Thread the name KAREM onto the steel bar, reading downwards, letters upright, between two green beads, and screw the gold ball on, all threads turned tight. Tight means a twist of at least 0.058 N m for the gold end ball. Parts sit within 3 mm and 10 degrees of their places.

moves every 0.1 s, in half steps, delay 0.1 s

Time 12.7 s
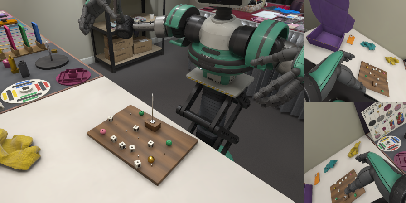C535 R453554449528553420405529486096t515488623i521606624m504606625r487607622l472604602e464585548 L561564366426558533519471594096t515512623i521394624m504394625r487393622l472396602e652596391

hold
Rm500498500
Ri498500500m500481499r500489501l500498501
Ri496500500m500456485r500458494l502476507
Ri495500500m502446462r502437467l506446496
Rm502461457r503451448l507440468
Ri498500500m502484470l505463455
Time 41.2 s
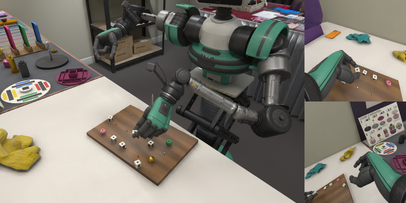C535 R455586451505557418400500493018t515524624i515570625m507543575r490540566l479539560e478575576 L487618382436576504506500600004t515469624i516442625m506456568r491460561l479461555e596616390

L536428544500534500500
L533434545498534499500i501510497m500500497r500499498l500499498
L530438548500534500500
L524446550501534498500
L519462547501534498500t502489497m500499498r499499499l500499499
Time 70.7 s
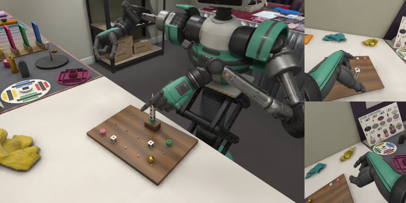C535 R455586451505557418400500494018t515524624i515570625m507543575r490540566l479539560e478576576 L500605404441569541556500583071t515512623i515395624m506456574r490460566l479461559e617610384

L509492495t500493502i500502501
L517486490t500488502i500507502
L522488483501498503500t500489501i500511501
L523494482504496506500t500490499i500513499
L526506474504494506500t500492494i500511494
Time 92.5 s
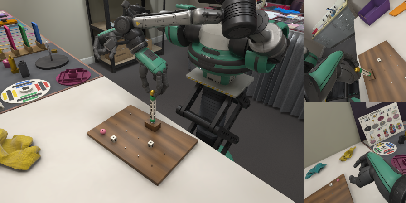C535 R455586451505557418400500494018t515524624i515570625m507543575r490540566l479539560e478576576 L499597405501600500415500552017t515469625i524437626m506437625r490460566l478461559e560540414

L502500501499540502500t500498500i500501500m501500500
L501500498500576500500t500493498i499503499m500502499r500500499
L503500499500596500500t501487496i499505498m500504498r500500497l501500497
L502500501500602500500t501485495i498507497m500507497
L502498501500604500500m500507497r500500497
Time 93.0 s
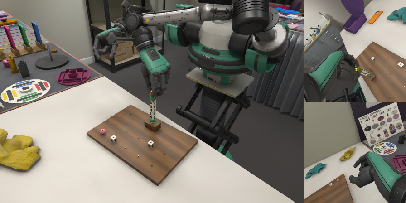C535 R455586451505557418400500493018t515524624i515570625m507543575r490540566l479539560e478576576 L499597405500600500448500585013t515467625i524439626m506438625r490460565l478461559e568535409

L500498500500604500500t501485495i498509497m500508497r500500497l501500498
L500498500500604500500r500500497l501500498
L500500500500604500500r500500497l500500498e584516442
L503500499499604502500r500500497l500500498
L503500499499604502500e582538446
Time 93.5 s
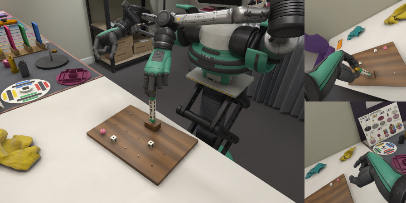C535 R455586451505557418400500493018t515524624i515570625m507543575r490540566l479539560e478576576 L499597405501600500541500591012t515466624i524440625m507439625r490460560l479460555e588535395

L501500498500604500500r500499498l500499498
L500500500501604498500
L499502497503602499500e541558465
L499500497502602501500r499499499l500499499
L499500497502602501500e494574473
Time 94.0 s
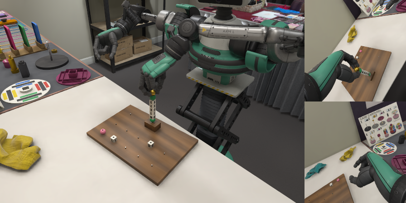C535 R455586451505557418400500493018t515524624i515570625m507543575r490540566l479539560e478575576 L500597405501600499598499518012t515467624i524440625m507439625r491459557l479459552e605548384

L499500497502604501500
L499502497503604499500t502485495m499508497r500498499
L499502502501604498500
L499500502501602498500
L499500502500596500500e419518522
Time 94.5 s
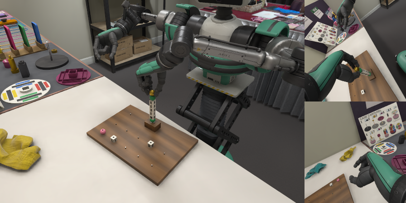C535 R455586451505557418400500494018t515524624i515570625m507543575r490540566l479539560e478575576 L499597405500600499572500430012t515467624i524440625m506439625r490457556l478459551e596564380

L499500502502562501500
L499500502500524500500
hold
hold
hold
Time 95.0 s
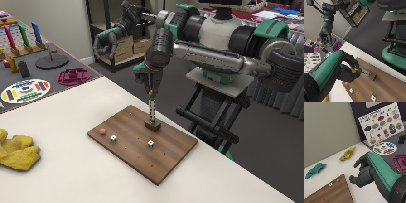C535 R455586451505557418400500493018t515524624i515570625m507543575r490540566l479539560e478575576 L499597405499600500533500405012t515466624i524440625m506439625r490457556l478459551e585566383

L500498500501496498500t501487496i499508498m500506498
L500498500501492498500t500494498i500504499m500503499
L500498500500494500500t500501500i499500500m500500499
L502498501499492502500i499499500m500499500
L502498501500460500500t500501500i500498500m500498500e538490488
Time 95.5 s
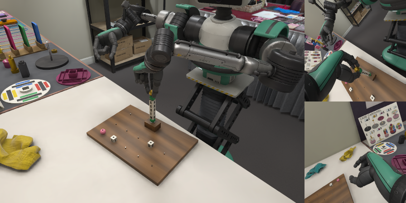C535 R455586451505557418400500494018t515524624i515570625m507543575r490540566l479539560e478575576 L499597405500600500536500407014t515468625i524439626m506439625r490457556l478459551e585566383

L502498501500426500500t500501500i500498500m500498500
L503498499500406500500t500503500i500496500m500496500
Re500502500 L502500501502398501500t500506500i500494500m500494500r500502503l500501502e573464492
L502500501501398503500t500505500m500496500r500502506l500502505
L501498503499400502500i500498500r500500505l500501504
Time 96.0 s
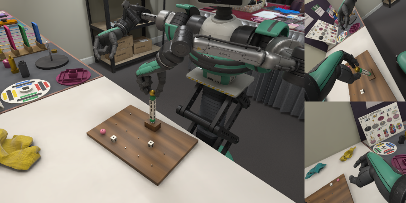C535 R455586451505557418400500493018t515524624i515570625m507543575r490540566l479539560e478575576 L499597405501600500586499448023t515472625i524434626m506434625r490458557l478459552e600561380

L499498502502400501500m501500500r500500503
L499498502502400501500r500500502l501500502e495442522
L500498500500398500500r500500502
L500498500500396500500r500500502l500500502e452442536
L499500502500394500500r500500502l500500502
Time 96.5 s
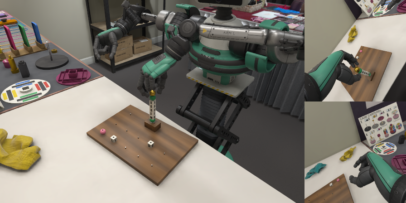C535 R455585451505557418400500494018t515524624i515570625m507543575r490540566l479539560e478575576 L500597405500600500593500537028t515475625i524432626m507432625r490459563l479460557e603547384

L499500502501394498500e422454549
L500500500501394498500r500501501
L500498500501394498500r500501501l501501501e415474557
L501500503501394498500
L501500503501394498500
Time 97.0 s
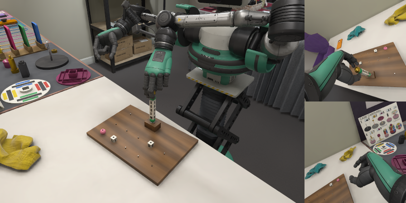C535 R455586451505557418400500494018t515524624i515570625m507543575r490540566l479539560e478575576 L500597405499600501522500598028t515475625i524432626m507432625r490459565l479461559e584536396

L501502503501394498500
L499502502502396496500t500497500i500504500m500502500e430510557
L499500502501400498500t500494500i500507500m500505500e439508556
L499496502500406500500i500507500e449512548
L501498503500436500500t500495500i500507499m500505500
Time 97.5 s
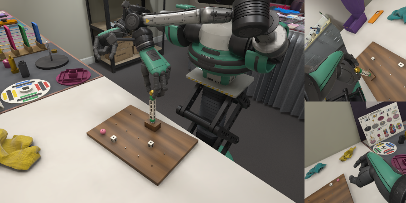C535 R455586451505557418400500494018t515524624i515570625m507543575r490540566l479539560e478576575 L499597405500600500432500574022t515472625i524436626m507434625r490460566l479461560e565538410

L500500500500474500500t500495500i500507499m500505500
Lt500500499i500502500m500505500
L502500501500504500500t501495498i499502499m500501499
L502500501500534500500t501489497i499504498m499502498r500500499l500499498
L500500500500570500500t502483496i499507498m499504498r500500497l500500497
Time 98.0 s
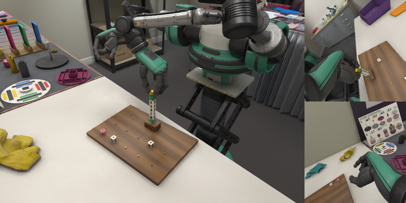C535 R455586451505557418400500494018t515524624i515570625m507543575r490540566l479539560e478575576 L499597405500600500414500552015t515471625i524441626m507439626r490460566l479461560e561540413

L500500500500594500500t502484496i499508498m499506498l501500497
L502500501500602500500i498508497m500507497r500500497l501500497
L503500499500604500500t501486496i498509497r500500497
L501500498500604500500i498508497r500500497l500500498
L500500500500604500500r500500497l500500498e579498447
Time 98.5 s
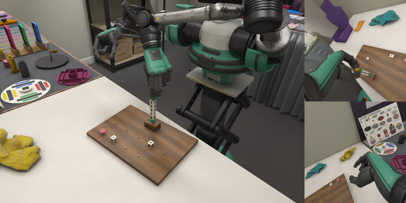C535 R455586451505557418400500493018t515524624i515570625m507543575r490540566l479539560e478576576 L499597405500600500479500598013t515468625i524441626m506439625r490460561l479461555e574534405

L502500501500604500500
L502500501499604502500r500499497l500499498e585522445
L501500498499604502500
L501500498500604500500e573546451
L501500498500604500500r499499499l500499499
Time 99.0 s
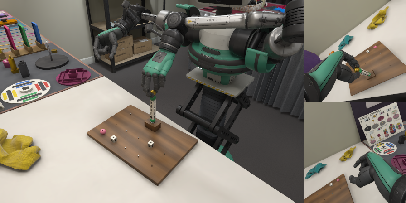C535 R455586451505557418400500493018t515524624i515570625m507543575r490540566l479539560e478575576 L499597405500600500569500572013t515468625i524441626m506439625r491459557l479460552e596538390

L499500497500604500500
L499500497502602501500
L499500497502600501500r500498499l500499499
L499500497502598501500
L498500499501600498500
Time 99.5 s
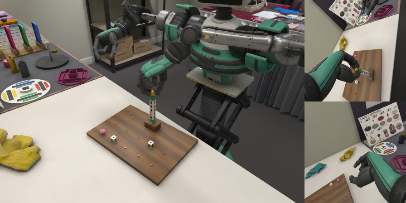C535 R455586451505557418400500494018t515524624i515570625m507543575r490540566l479539560e478575576 L500597405500600499599500485013t515468625i524441626m506439625r490458556l478459551e605554381

L498502499501604498500
L497502501503604499500
L499500502502600501500
L499500502500572500500
L499500502500534500500
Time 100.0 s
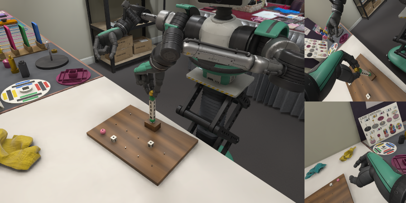C535 R455586451505557418400500494018t515524624i515570625m507543575r490540566l479539560e478575576 L499597405499600500547500412013t515468625i524441625m506439625r490457556l478458551e589566382

hold
hold
hold
L500500500
L500500500501498498500t501491498i499505499m500504499
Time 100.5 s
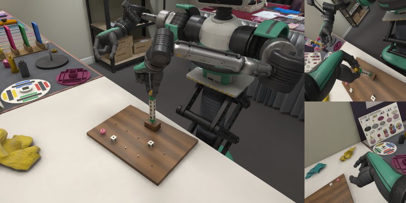C535 R455586451505557418400500493018t515524624i515570625m507543575r490540566l479539560e478575576 L499597405499600500533500406013t514468625i524441625m506439625r490457556l478458551e585566383

L500498500500494500500t500498500i500501500m500501500
L500498500500494500500t500501500i500499500m500499500
L502500501500496500500t500501500i500498500m500499500
L502500501500484500500t500502499m500498499e518490495
L500500500500448500500t500502500i500497500m500497500
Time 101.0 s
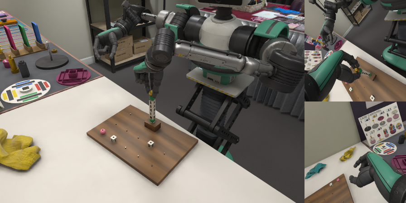C535 R455586451505557418400500494018t515524624i515570625m507543575r490540566l479539560e478575576 L499597406500600500538500407017t514470625i524439626m506437625r490457556l478458551e586566383

L501498498500418500500t501505500i500493500m500494500r500502502l500501502
L503498499500402500500m500496500r500501504l500501503e575470487
L504498502500398500500r500503504l501502506
L501498503501398503500r500501506l500501504
L499498502501400503500r500500504l500500503
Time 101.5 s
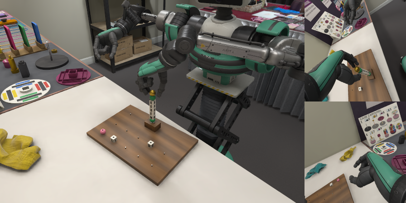C535 R455585451505557418400500493018t515524624i515570625m507543575r490540566l479539560e478575576 L500597405501600500593499462028t515475625i524432626m506432625r490459560l478460555e601560380

L500498500502402501500r500500504l500500502e509442519
L500500500502400501500
L499500502500398500500r500500502l501500501
L499498502500396500500l501500501e445444537
L500498500500394500500r500500501
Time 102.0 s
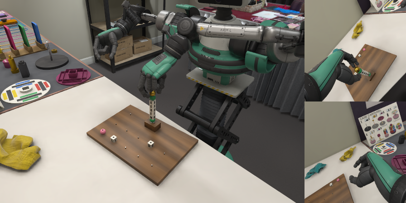C535 R455586451505557418400500494018t515524624i515570625m507543575r490540566l479539560e478576576 L500597405500600500586500551028t515475625i524432626m506432625r490460565l478460558e602546385

L500498500500394500500l500501501e421456551
L499500502501394498500
L499500502501394498500e413480556
L501500503501394498500
L501500503501394498500
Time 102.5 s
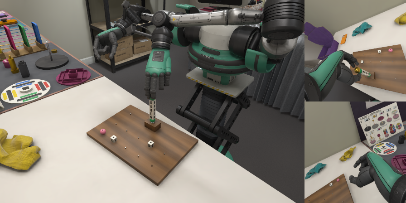C535 R455585451505557418400500494018t515524624i515570625m507543575r490540566l479539560e478575576 L499597405499600500506500600028t515475625i524432626m506432625r490460566l478461559e583536397

L501502503502396496500e424516550
L501502503503398497500t500495499i500506499m500503500e434508557
L499500502503400499500t500494499i500507499m500505500e443512552
L499496502500412500500t500494500i500506500e454516541
L499498502500448500500i500505500m500505500
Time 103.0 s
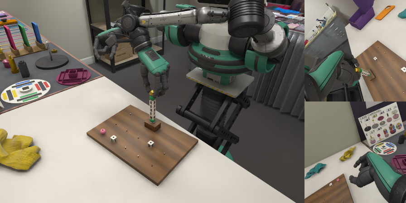C535 R455586451505557418400500494018t515524624i515570625m507543575r490540566l479539560e478576575 L499597405500600500423500563019t515471624i524438625m506435625r490460566l478461559e564539411

Lt500497500i499505500m500505500
L503500499t500501500i499500500m500505500
L503500499500510500500t501496499i499502499m500501499
L500500500500544500500t501489497i499504498m500502498r500500498l501500499
L500500500500578500500t501485496i499507498m500503498r500500497l501500497
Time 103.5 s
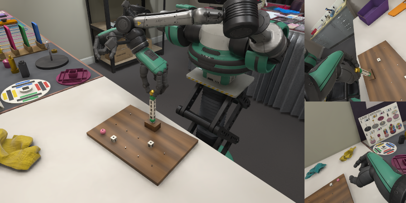C535 R455586451505557418400500494018t515524624i515570625m507543575r490540566l479539560e478576576 L499597405500600500417500556015t515470625i523440625m506439625r490460566l478461559e561540413

L502500501500598500500t501488497r500500497
L503500499500604500500t501488497m499505498r500500497l501500497
L502500501499604502500t501487496i499507498m499506498r500500497
L500500500499604502500t501486496r500500497l500500498
L500500500498604499500i499508498r500500497l500500498e579502447
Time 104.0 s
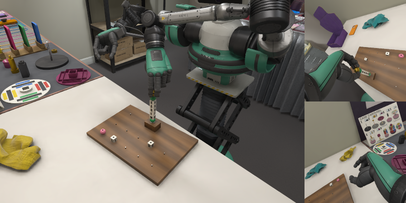C535 R455586451505557418400500493018t515524624i515570625m507543575r490540566l479539560e478576576 L499597405500600500495499600013t515468624i524440626m506439625r490460561l479461555e576534404

L500500500498604499500l500499498
L502500501500604500500i498508497r500499497l500499498e585526445
L503502499502604501500
L501502498500604500500e573548451
L499500497500604500500r499499499l500499499
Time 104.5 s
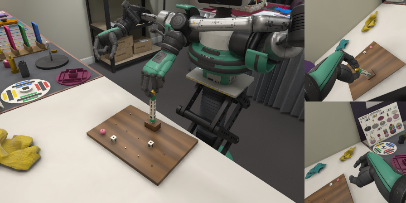C535 R455586451505557418400500493018t515524624i515570625m507543575r490540566l479539560e478576576 L500597405500600500580500561013t514468624i523441625m506439625r491459557l479460552e597539390

L499502497500602500500
L499502497502600501500
L499500497502600501500t502486496r500498499l500499499
L499502497503600499500
L499502497503602499500
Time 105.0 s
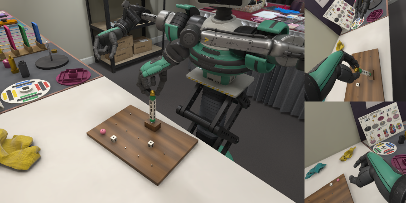C535 R455586451505557418400500494018t515524624i515570625m507543575r490540566l479539560e478576576 L499597405500600499596500471013t514468624i523441625m506439625r490457556l478458551e605555381

L498502499501604498500
L499502502500602500500
L499502502500594500500
L499500502503562499500
hold
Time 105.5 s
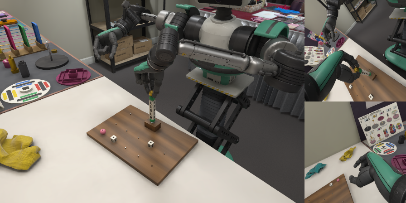C535 R455586451505557418400500494018t515524624i515570625m507543575r490540566l479539560e478576575 L499597405499600500538500408013t514468624i523441625m506439625r490457556l478458551e588566382

L502500501501504498500
hold
hold
hold
L498500499498496499500t502488497i499506498m500505498
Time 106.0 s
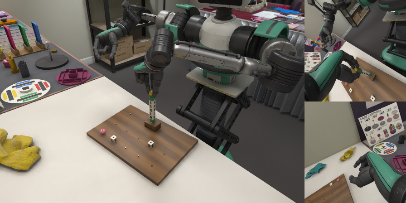C535 R455586451505557418400500494018t515524624i515570625m507543575r490540566l479539560e478576575 L499597405500600501534501406013t514468624i523441625m506439625r490457556l478458551e585567383

L500500500500494500500t501495499i500503499m500502499
L500500500500494500500t500501500i500499500m500499500
L500500500500492500500e512490498
L500500500500462500500t500501500i500498500m500498500
L500498500500424500500t500502500i500497500m500498500
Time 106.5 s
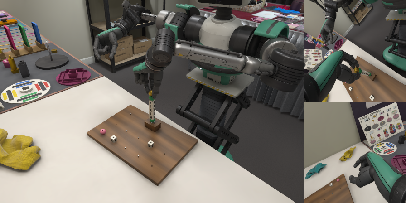C535 R455585451505557418400500494018t515524624i515570625m507543575r490540566l479539560e478575576 L499597405500600500541500409016t514470625i523440625m506437625r490457556l478458551e586566383

L504500500500404500500t500504500i500495500m500496500
Re500502500 L504498500499398502500t501504500i500494500m500496500r500501502l500501501e573462492
L502498501501398503500i500495500r500502506l501502505
L499496502501400503500r500501504l500502504
L498498504502402501500r500501506l501501506e517444516
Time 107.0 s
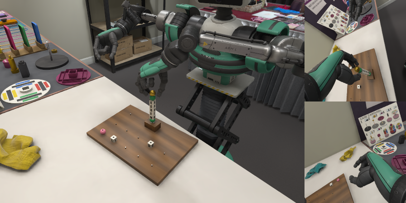C535 R455586451505557418400500493018t515524624i515570625m507543575r490540566l479539560e478576576 L499598405500600500597500475026t515474625i524432625m506433625r490458560l478460554e603558380

L499498502502400501500r500501505
L502498501500398500500r500502503l501501504
L500498500500396500500r500500502l500500502e452442536
L499500502500394500500r500500501l500500501
L499500502500394500500r500500501
